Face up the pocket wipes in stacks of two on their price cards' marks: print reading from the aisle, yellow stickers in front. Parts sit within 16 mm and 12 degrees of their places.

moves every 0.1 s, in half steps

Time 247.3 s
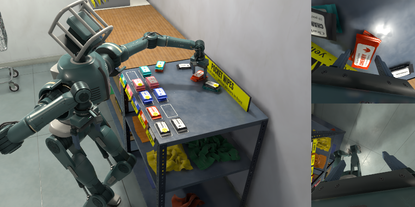C537 R440711474500600500452500412110e377689446 L572765690509599511420500561074e493702685

hold
L500496500
hold
L500498500
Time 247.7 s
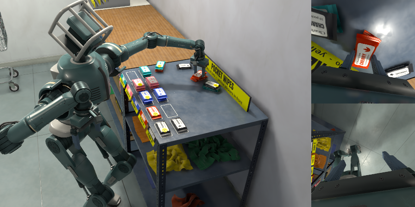C537 R440711474500600500452500412110e377689446 L572764690509599511420500561044e493702685

L498494496500498500497
L492480484500494500500
L479464464500488500500
L462456432498478501500
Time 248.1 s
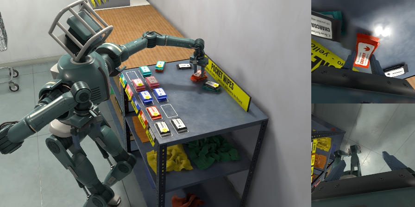C537 R440711474500600500452500412110e377689446 L570760686508599512418500557042e491701686

L444458405499470503500
L435472389501464502500
L433490385500462500503
L433500385498462501500
